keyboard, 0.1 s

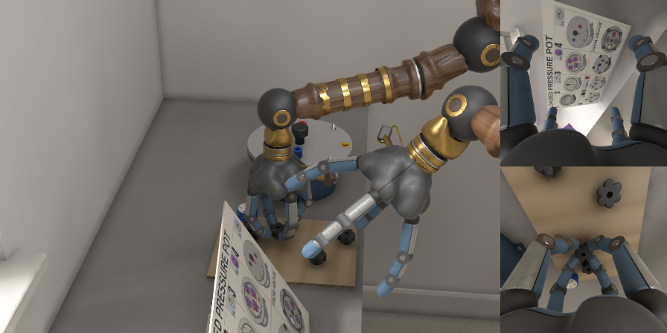R 39 1031 1437, 0 100 0, -91 0 -42, 32, tips 0 -25 178, 23 0 178, 0 26 178, -24 0 178. L 126 787 1076, -65 76 1, 45 36 82, 195, tips 0 110 179, 110 0 179, 0 -110 179, -110 0 179. Base. Camera 1078, -1 52 85, 100 2 0

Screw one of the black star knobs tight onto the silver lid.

R> r20 w8 q3 x14
